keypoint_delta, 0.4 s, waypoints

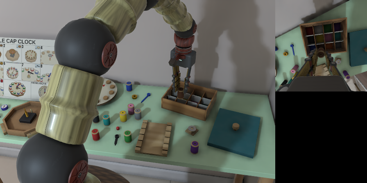R 148 719 957, -1 100 -1, 83 0 -56, 28. Base. Camera 843, -3 61 79, 100 5 0

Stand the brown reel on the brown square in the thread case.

R500533500522500485477500516 B500500500
